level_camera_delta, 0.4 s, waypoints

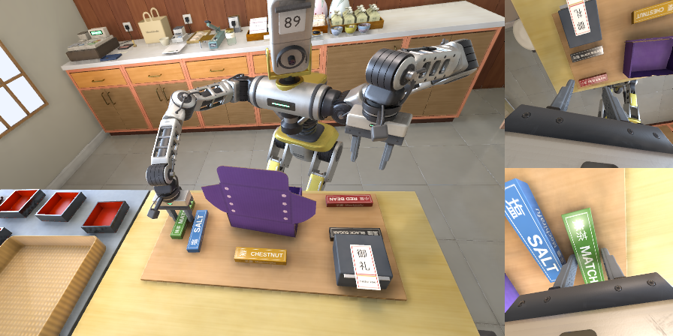R -334 676 519, 0 100 0, -99 0 11, 45. L 214 410 437, 0 100 0, -83 0 56, 52. Base. Camera 700, -9 67 73, 99 13 0

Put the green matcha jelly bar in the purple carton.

R500500500500500500494 L500500500
